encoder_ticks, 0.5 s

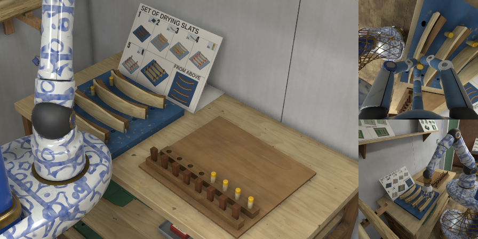R joints -36 29 22 117 -21 37 82, 312 325 151, 4 -1 -100, 98 -17 5, 11, tips 0 -11 144, 13 5 146, -14 5 146. Torso joints 560. Base. Camera -571 -1032 1240, 59 54 -60, 69 -73 2
1641,2379,2293,3374,1804,2472,2980,11,0,-11,144,13,5,146,-14,5,146,560,0,0,2048

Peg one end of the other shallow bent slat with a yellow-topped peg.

1524,2510,2271,3251,1749,2469,3076,0,0,-11,144,6,4,143,-7,4,143,560,0,0,2048
